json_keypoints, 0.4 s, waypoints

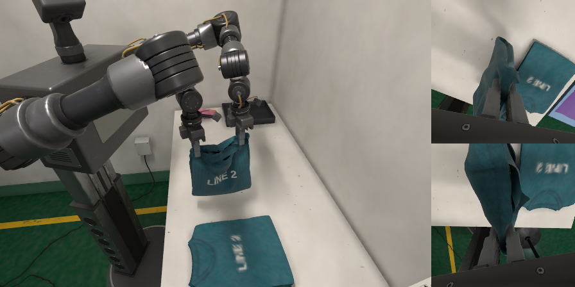R 368 45 358, 5 -5 -100, 57 -82 7, 10. L 514 141 360, 6 -5 -100, 57 -82 7, 9. Base. Camera 582 -537 875, -19 77 -61, 98 22 -3
{"right": {"points": [361.5, 51.0, 477.9, 359.3, 56.8, 357.2, 376.2, 32.4, 359.3]}, "left": {"points": [507.0, 146.3, 479.1, 522.8, 128.8, 360.6, 506.0, 152.7, 358.4]}, "base": [0.0, 0.0, 0.000]}

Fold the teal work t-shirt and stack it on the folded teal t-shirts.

{"right": {"points": [387.0, 46.1, 486.5, 388.6, 46.8, 365.9, 406.7, 29.2, 368.7]}, "left": {"points": [510.7, 169.7, 487.6, 531.2, 153.2, 369.8, 512.8, 171.1, 366.9]}}
